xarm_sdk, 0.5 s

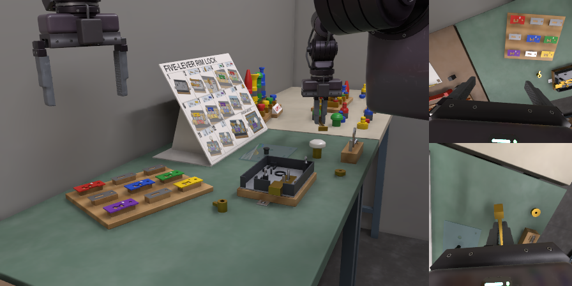R 497 -289 929, 0 0 -100, -71 -70 0, 7. L 412 454 1110, 0 0 -100, 0 -100 0, 110. Base. Camera -214 708 1208, 74 -61 -28, -64 -77 -2
right.set_servo_cartesian([496.5, -288.7, 929.3, 179.7, -0.1, -45.6])
right.set_gripper_position(57)
left.set_servo_cartesian([412.3, 454.4, 1109.6, 179.9, 0.2, 0.0])
left.set_gripper_position(850)
base.move(0.0, 0.0, 0.0)

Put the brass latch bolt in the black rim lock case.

right.set_servo_cartesian([470.3, -204.1, 955.3, 179.9, 0.0, -12.5])
right.set_gripper_position(0)
left.set_servo_cartesian([412.9, 454.9, 1109.2, 180.0, 0.1, 0.0])
base.move(0.0, -0.2, 0.0)
